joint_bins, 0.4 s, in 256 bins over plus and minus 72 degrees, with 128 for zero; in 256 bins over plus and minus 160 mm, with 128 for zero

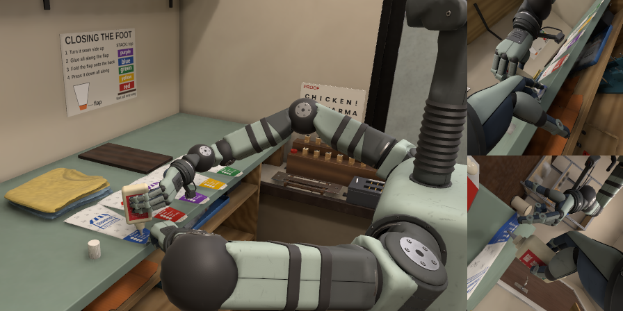R joints 112 10 33 68 -44 -21 -133, 625 85 880, 72 63 -30, -66 75 2, 23, tips 12 18 105, 17 54 106, 3 53 106, -10 53 103. L joints 113 48 48 120 1 31 -73, 550 92 791, 43 -26 -87, -73 47 -50, 61, tips 12 10 103, 13 -89 103, 5 -37 63, -9 -34 55. Torso joints 534. Base. Camera 77 784 1331, 39 -85 -35, -90 -43 4

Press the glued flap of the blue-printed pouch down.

128 128 128 128 128 128 128 26 128 128 128 128 128 128 128 128 128 128 128 128 125 127 127 126 124 128 125 193 128 128 128 128 128 128 128 128 128 128 128 128 128 128 128 128
